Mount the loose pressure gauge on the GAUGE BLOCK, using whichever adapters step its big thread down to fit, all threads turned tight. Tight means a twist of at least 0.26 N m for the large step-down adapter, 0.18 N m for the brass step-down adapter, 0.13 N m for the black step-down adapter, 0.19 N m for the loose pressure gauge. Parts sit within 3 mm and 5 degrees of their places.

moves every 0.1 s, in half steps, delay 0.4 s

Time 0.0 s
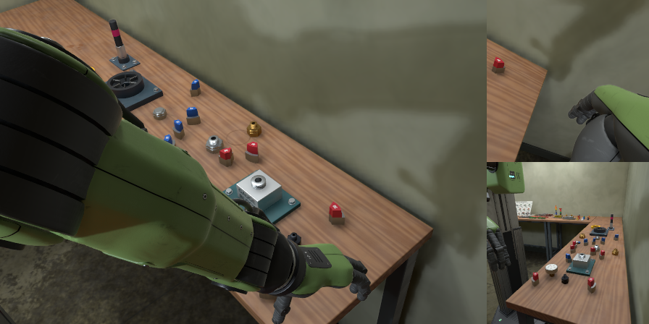C541 R510644332500600500590500543096t515488623i521606624m504606625r487607622e466533290

hold
Rm500498500
Ri498500500m500481499r500489501
Ri496500500m500456485r500458494
Ri495500500m502445462r502437467
Rm502460457r503450448
Ri498500500m502483470r502479458
Rr501497480
Rm500499494r500499493
Rm500500495r500500495
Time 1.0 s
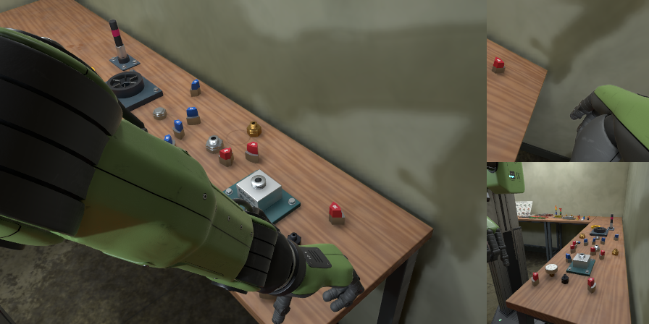C541 R510644332500600500590500543073t515488623i516604624m505547591r489543590e466533290

B500500504
B500500514
B500500529
R500500504 B500500544
B500500556
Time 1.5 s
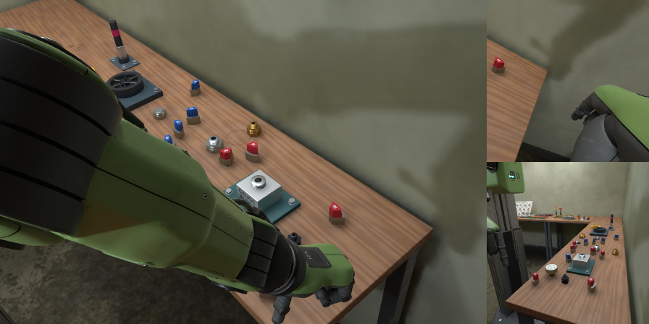C541 R510644332500600500590500543072t515488623i515605624m506543575r490540567e466533290

B500500565
R499500503 B500500572
R499498503 B500500577
B500500578
B500500576
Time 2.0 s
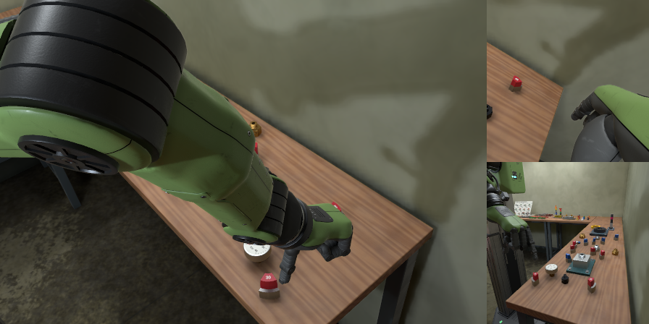C541 R513644353500600500583500555072t515488623i515605624m506543574r490540566e473533302

B500500571
B500500564
B500500554
R501500497 B500500542
B500500528
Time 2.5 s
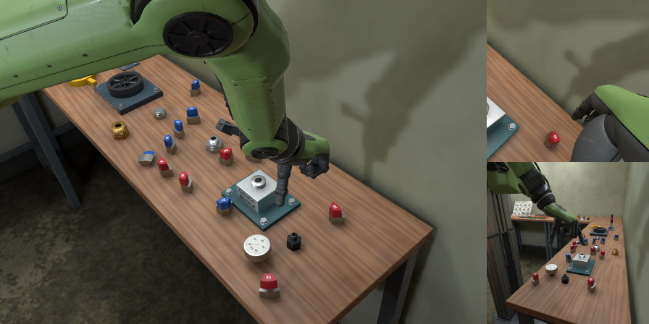C541 R509643399500600500563500577072t515488623i515606624m506543574r490540566e487533341

R501500497 B500500513
R500500496
hold
hold
hold
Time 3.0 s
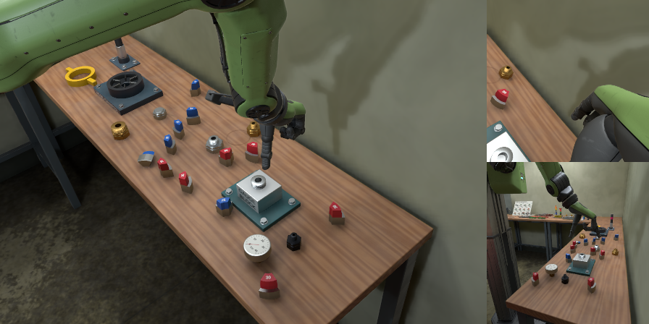C541 R503644418500600500552500585072t515488623i515606624m506543574r490540566e489533358

hold
R494498487504500498500t500506502i500494502
R488498470509500496500t500512501i500489501
R479498457516502492500t500511501i500488501
R473500455520502490500t500511500i500489500
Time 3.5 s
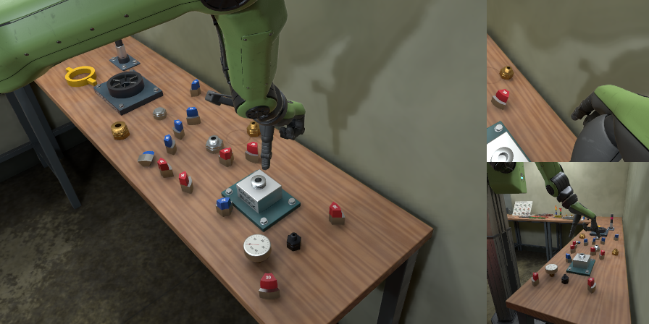C541 R503644417500600500552500585072t515488623i515606624m506543574r490540566e489533358

R471504463522504489500t500510500i500488500
R472510474519504488500t500510500i500495500
R472514485517506489500t500504500i500496500
R472518494516508488500t500503500i500498500
R473520500514510488500t500503500i500495500r500500499
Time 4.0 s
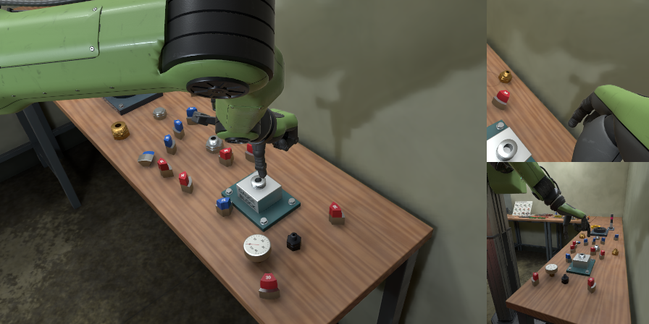C541 R499643409507599514553485583047t515504625i515588626m506543574r490540566e487550328

R473522509512512488500t501517498i501482498m500500497r500500497
R473522518508512489500t500503500i500496500m501500500r500500499
R472524529507512492500t499497500i499505500m500500501r500500501
R471526541504510494500
R471528550500510496500t500496500
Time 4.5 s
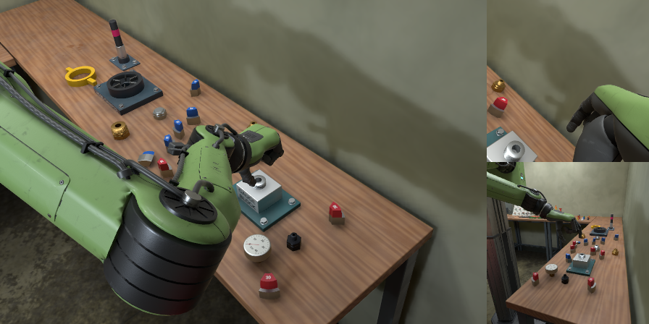C541 R493647407517595525557470577036t515511625i516581626m506544574r490540566e474579308

R468528562495508498500
R468530576492504502500
R467530587487500506500
R466528595485496510500
R465524600484490512500
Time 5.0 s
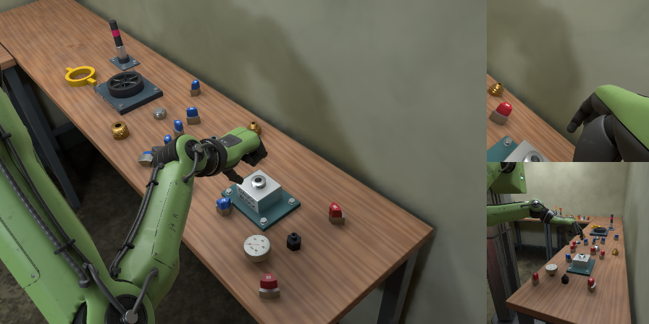C541 R486654416525593527562464570036t515512624i515582625m506544574r490540566e447618311

R465520602485486514500
R465518602485484514500
R465516602483482515500
R465514602483480515500
R467512601485478514500
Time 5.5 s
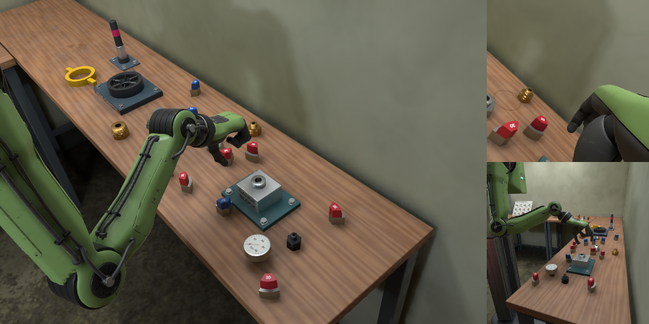C541 R476661442516598514561479577037t515511624i515582625m506544574r490540566e423641353

R470510584488482512500
R475506562493486508500
R485502532496492504500
R493500512
hold
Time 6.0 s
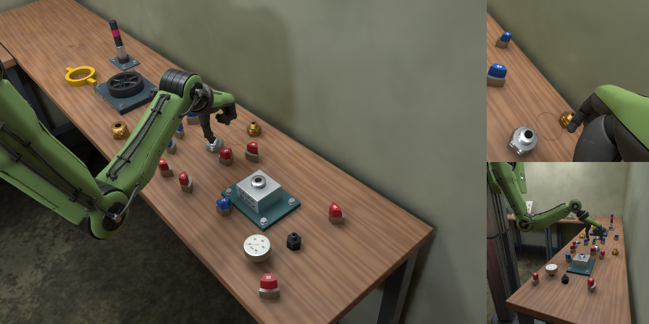C541 R467665465503600503549496587037t515511624i515582625m506544574r490540566e421638378

hold
R496516504502498499500t500499500i500501500
R491534509500496500500
R488550512500496500500
R489556514500496500500
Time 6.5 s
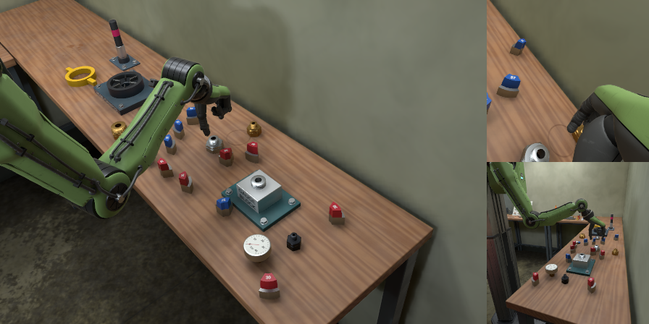C541 R465665471500600500544500590037t515511624i515582625m506544574r490540566e421635387

R493560508
R497558504
R500544500502502499500
R500528500
hold
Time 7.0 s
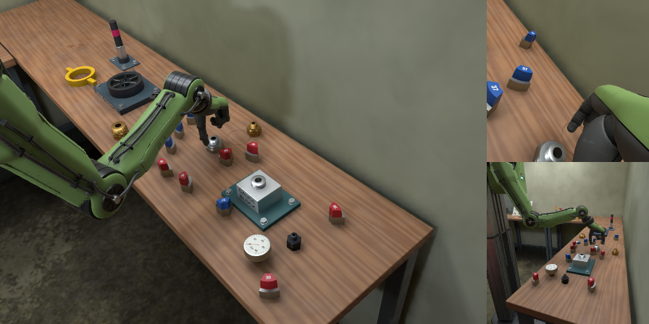C541 R462676473500600499541501591038t515511624i515583625m506544574r490540566e419636387

hold
hold
hold
Rt500504500i500496500
Rt500505500i500495500
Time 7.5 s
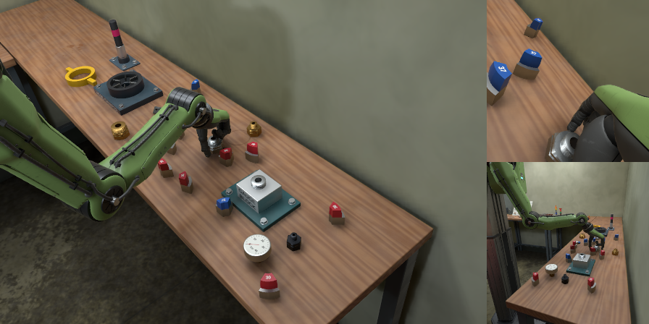C541 R462684473500600500542500591038t515511624i515583625m506544574r490540566e418636387

R500500500i500495500
Rt500504500i500495500
Rt500504500i500495500
Ri500495500
Rt500504500i500495500
Rt500499500i500499500
Rt500505499i501495499m500500499r500500499
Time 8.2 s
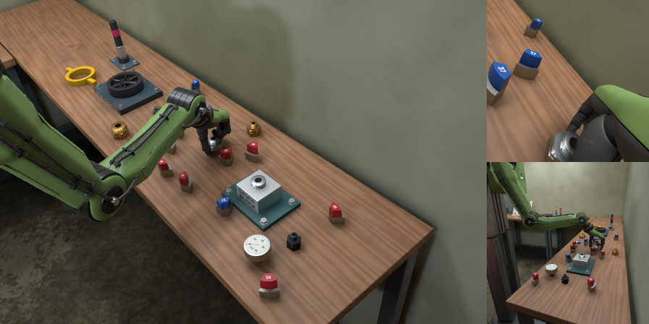C541 R462684473500600500542500591029t515516624i515576625m506544574r490540566e418636387

Rt500511498i501489498m500500497r500500497
R500498500t501515497i502486497
R500482500m500500497r500500497
R501460497t501515497i501486497m500500497r500500497
R505428491m500500497
R512408479500504500500t501514498m500500497r500500497
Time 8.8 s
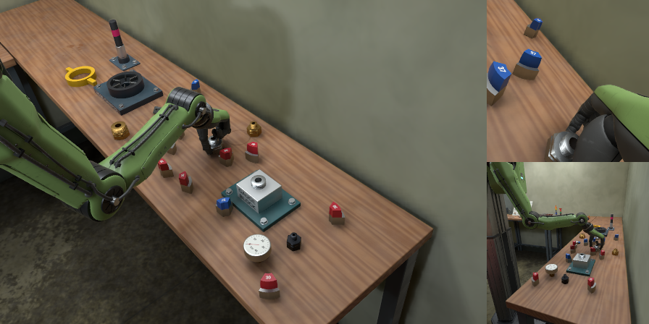C541 R462684473500600500542500591025t515519624i515573625m506543573r490540565e418636387

R525414452500514500500m500500497
R537438426498524501500m500500497r500501497
R546462408498532501500
R551474404500536500500m500500497r500501498
R551488404500538500500
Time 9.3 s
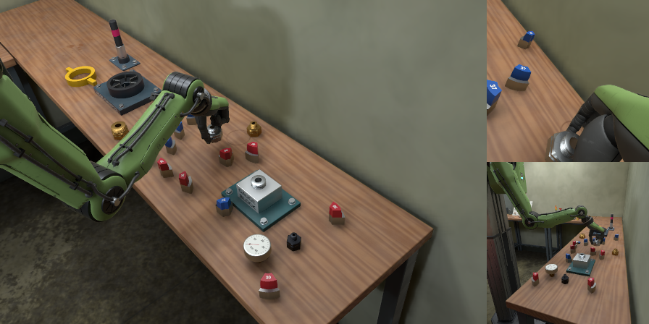C541 R464669470500600501544499590024t515520624i515573625m506544568r490540560e420637385

R548494407500538500500
R547498410498538501500m500501499r500501499
R546498413498538501500
R545502415500536500500
R542506422499534498500
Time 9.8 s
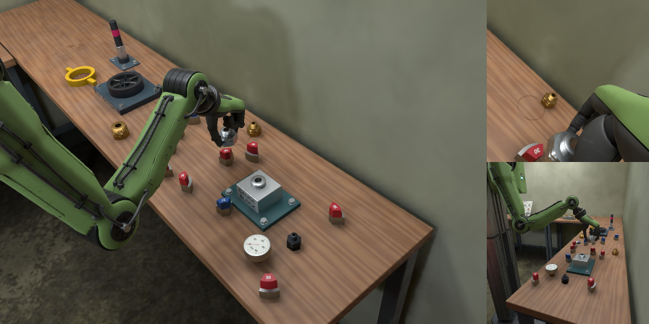C541 R475661449500600501566500575024t515520624i514573625m506544564r490541557e427639370

R532514438500526500500
R521518461500516500500
R511514481498508501500
R504504494
hold
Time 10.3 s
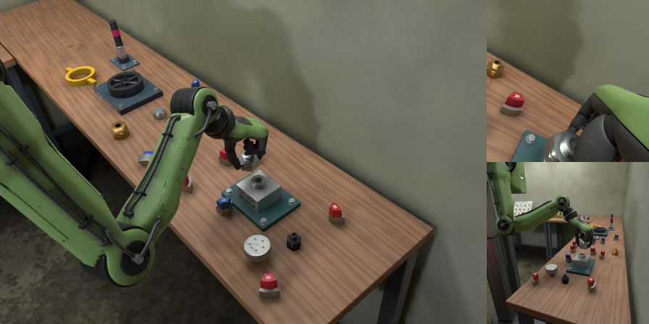C541 R488662426500600500588500547024t515520624i514573625m506545563r490542556e438636348

hold
R500500500
R501506502500498500500
R502510504
R502510504500498500500
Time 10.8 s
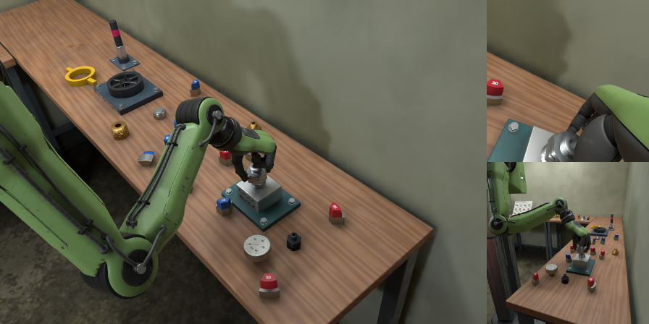C541 R490665422500600500591500542024t515520624i514573625m506545563r490542556e439636346

R501508502
R498510501500498500500
R498510501
R498510501500498500500
R499510498500498500500
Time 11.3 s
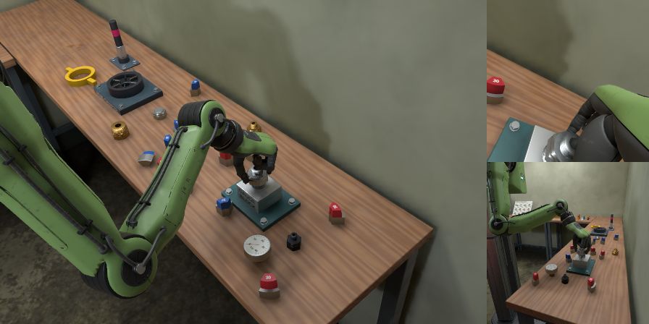C541 R491667423500600500590500543024t515520624i514573625m506545563r490542556e439636346

R499506498
hold
hold
R512498510t501511498i502488498r500501500
R522496522t500504499i501496499
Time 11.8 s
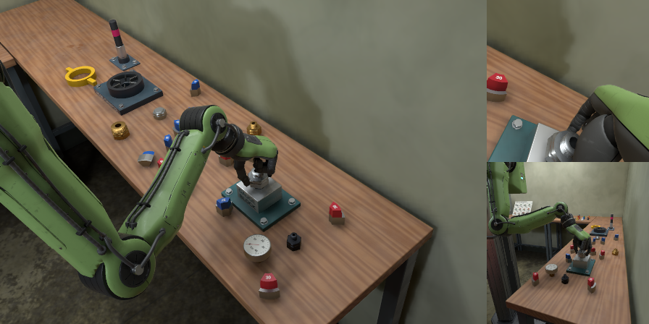C541 R491669423500600500589500545024t515520624i515573625m506545563r490542556e438636346

R528496538500498500500t500501500i500502500r500499500
R531496549503498501500t501504500i499507501r500499500
R542498549t502508500i499508501
R553498534501500497500t500512500i500506500
R558498505497502495500t494506500i500511500m500499505r500499504
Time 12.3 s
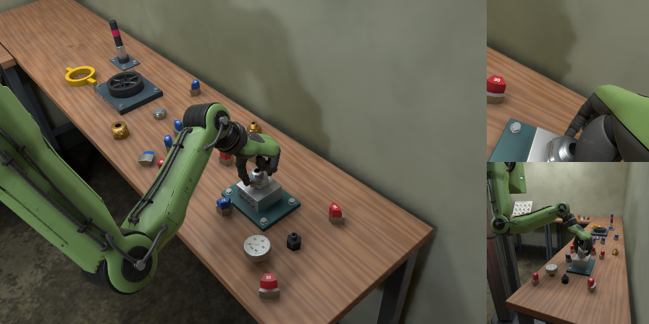C541 R492669425500600499590501545030t514511625i515568624m506545563r490543556e439636348

R550500475496502491500t493495499i500513500m500500506r500498506
R533498446495504489500t492492499m500500506r500499507
R513498431495504489500t491490499m500500506r500499506
R476500447497502495500t492488499m500499505
R446502477501498502500t496490499r500500502
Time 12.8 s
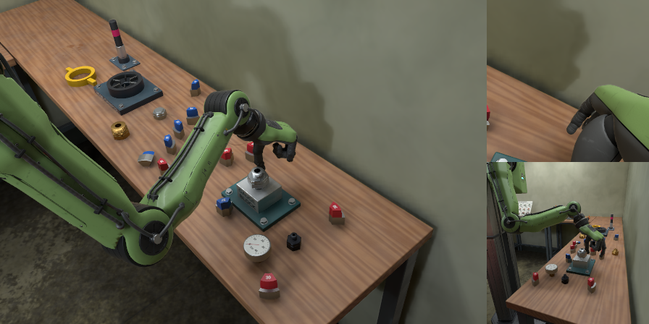C541 R504669432502600499590499544038t520512625i514585625m506544567r490541560e445634358

R442502509504496507500t502498500m500500502
R455504531504496509500t504502501
R478504546504496507500t505503501
R497502553504496507500t505504501
R523500547t506507501
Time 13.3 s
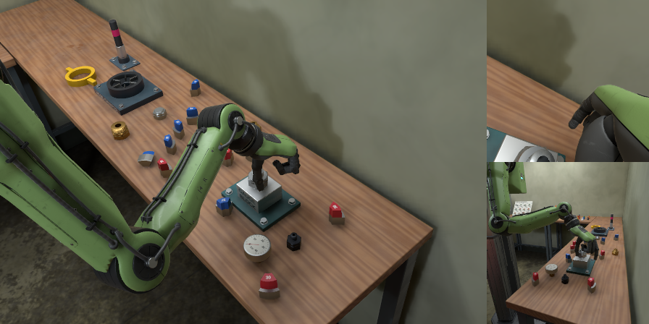C541 R498669422504600498590498543051t511501624i514590625m506543574r490540566e442634347

R545500532501500497500t505510501
R555500507499502494500t500512501
R551500477496504493500t495512501
R538500446494504492500t491508500
R518502429493504490500t489502500
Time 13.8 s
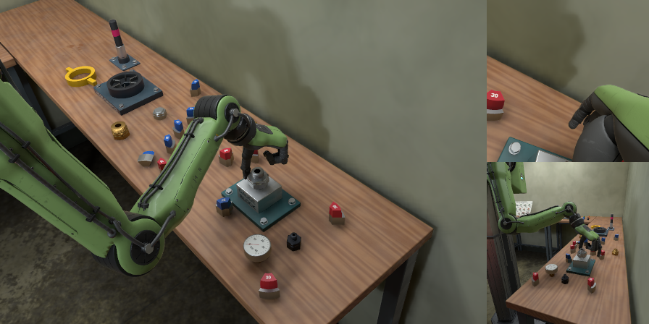C541 R497669432499600500589501545056t519496624i514590625m506544574r490540566e441636356

R479502444497500495500t489496499
R446502476503498501500t493493499
R440502509504496507500t500494500
R455504531504496509500t503494500
R478502546504496507500t507494501
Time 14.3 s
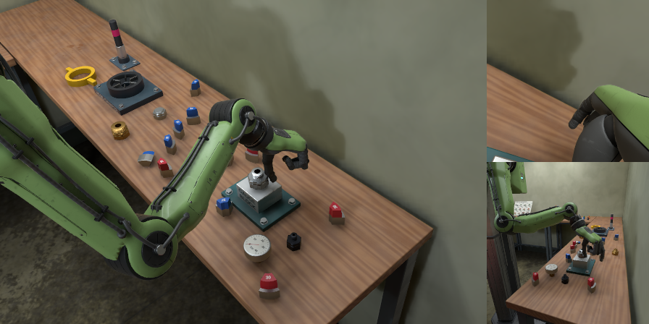C541 R506669423506600496591496542040t516512625i514590625m506544574r490540566e446633352

R498502555504496507500t509498501
R523500551502498504500t509503501
R544500534499500498500t507508501
R555500504497504495500t503510501
R553500476496504493500t498511501
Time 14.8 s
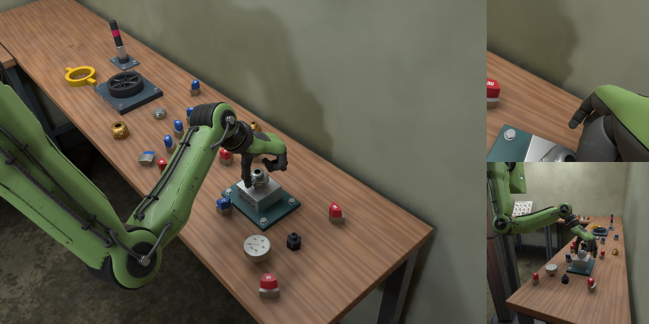C541 R495670429500600500589500546056t512496623i514590625m506544574r490540566e440636353

R541500447495504489500t494509501
R518502429495504489500t489503500
R478504442497500495500t490496500
R446502473501498502500t490492499
R439502508504496507500t494491499
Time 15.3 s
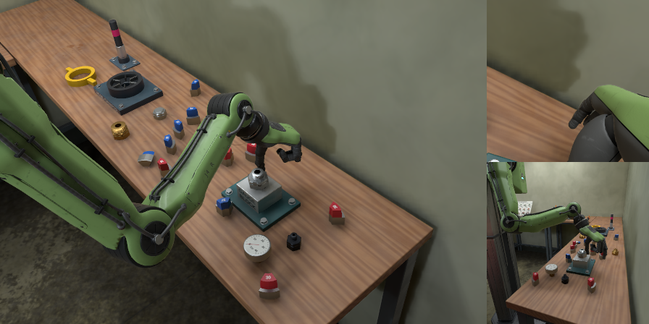C541 R506669430504600498590497543041t527511625i514590625m506544574r490540566e446633355

R453502532504496509500t497490499
R476502547504496507500t502492500
R494502556504496507500t506496501
R497500553504496507500t508501501
R494500541504498504500t509506501
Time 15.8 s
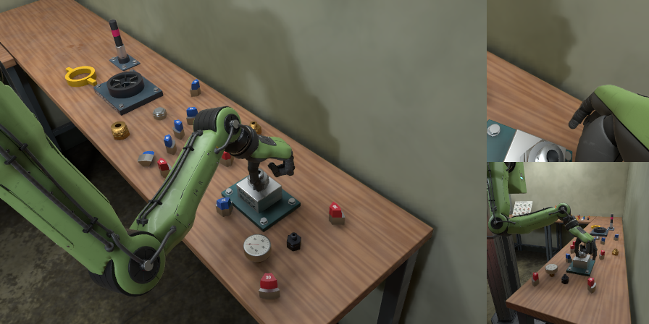C541 R497670423503600499590498544045t508507624i514590625m506544574r490540566e442635347

R495502521t505506501
R497500504t501503500
hold
Rt499501500
R497500499t500505500i501496500
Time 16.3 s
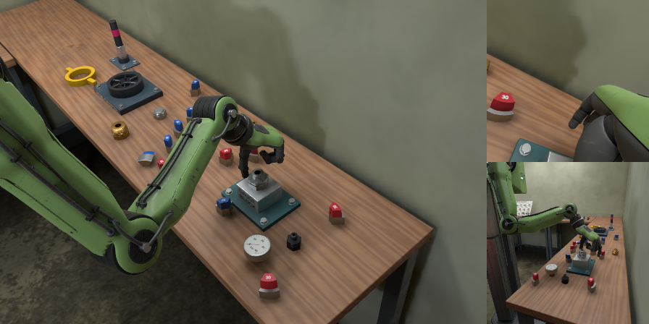C541 R494671434497600501588502547051t515501624i514590625m506544574r490540566e439636357

R480500486498496501500
R459498471497494499500t500510500i501491500m500500498r500500498
R447496461497492499500t500502500i500498500m501500500r500500501
R452496457497492499500m500500501r500500501
R485498438492494493500m500500501
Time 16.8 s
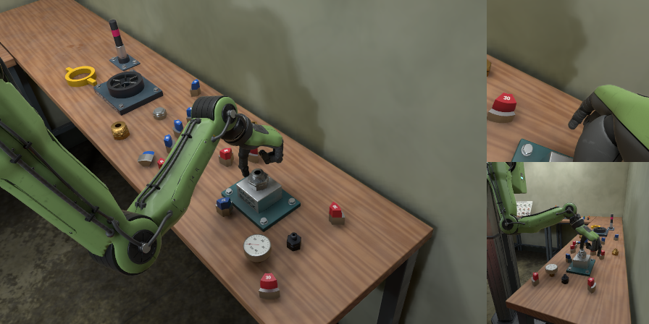C541 R493670434497600502588502547045t515506624i515588625m506544574r490540566e439637357

R526500427488496486500
R564504457486496485500i498493500
R575502508488492488500i498488501
R540498563492486497500i500496500
R485500583496480506500i499500500
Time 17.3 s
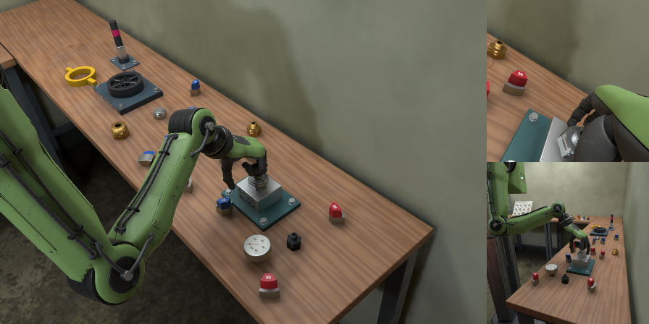C541 R487670420503600496585499553045t515509624i517594625m506544574r490540566e436636341

R437500544499480507500i500501500
R423496489500482500500t506509501
R459500435494488492500
R514500420491494487500t501501500
R562502458491500487500
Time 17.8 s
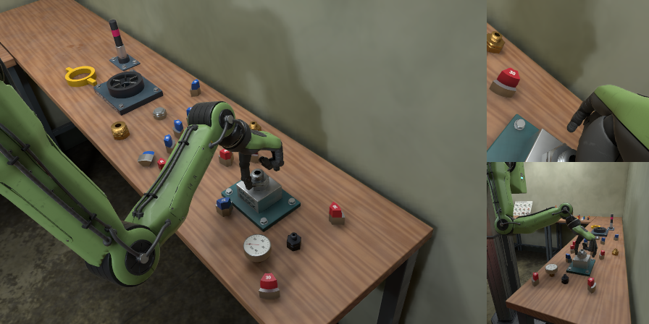C541 R490670429506599491577501563044t513505624i515584625m506544574r490540566e436637353

R579504510494504492500t500499500i498488501
R542498562501500502500i499494500
R484498581505494511500i500499500
R435498541505494511500
R422494487505496506500t506510501i500501500
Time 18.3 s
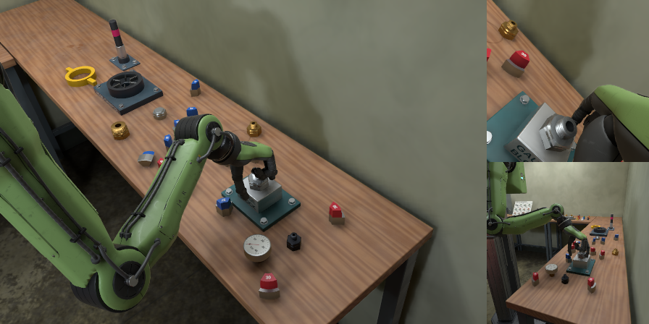C541 R493670418515598486574498568041t516509624i515586625m506544574r490540566e437636341

R461500434499502498500t503506500
R516500419496506491500t501502500
R563502460495508489500
R581506507495506494500t500499500i496490500
R547500555501502502500i497492500
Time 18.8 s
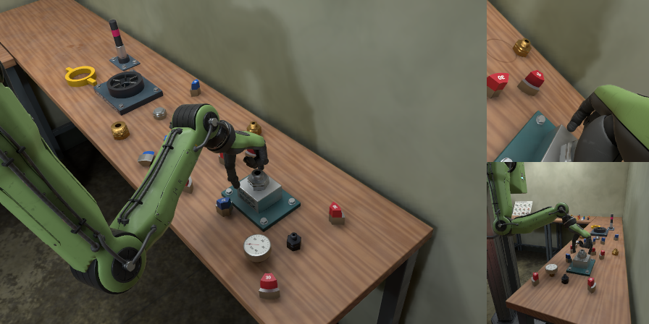C541 R484670425509599489572501570040t515509624i515584625m506544574r490540566e433638350

R492498575504496509500i499499500
R467496532
R468492480502500499500
R481492467t515508502
Rt506504501
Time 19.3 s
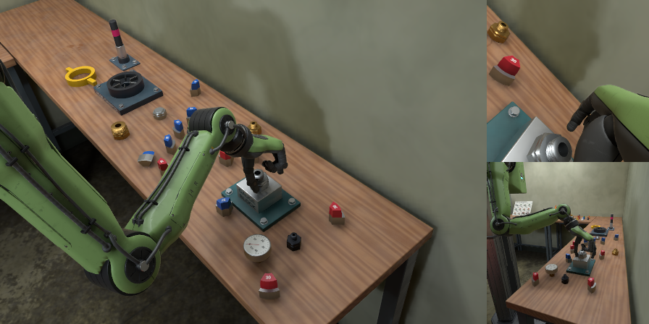C541 R495671426511598487573501568045t505504623i515584625m506544574r490540566e438637352

Rt500501500
R502502499
R499500498t498499500
hold
R499500498496494497500t500503500i500497500
